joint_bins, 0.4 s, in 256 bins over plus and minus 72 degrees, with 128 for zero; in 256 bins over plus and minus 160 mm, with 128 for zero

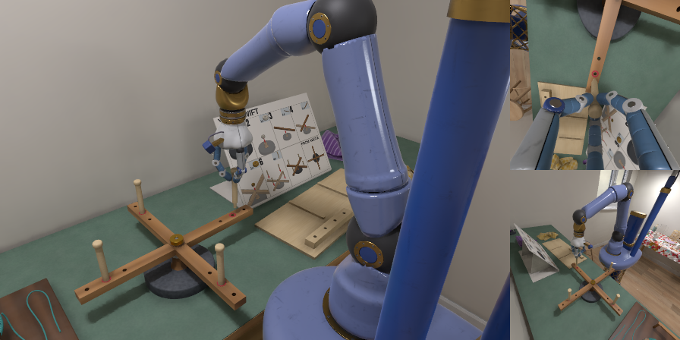R joints -11 14 -15 107 3 59 9, 477 -16 1024, 2 -1 -100, 97 -24 2, 7, tips 0 -11 145, 10 5 146, -11 6 146. Torso joints 530. Base. Camera -169 472 1471, 67 -58 -47, -65 -76 1

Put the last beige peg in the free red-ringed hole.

127 130 129 126 129 128 129 38 128 128 128 128 128 128 128 128 128 128 128 128 128
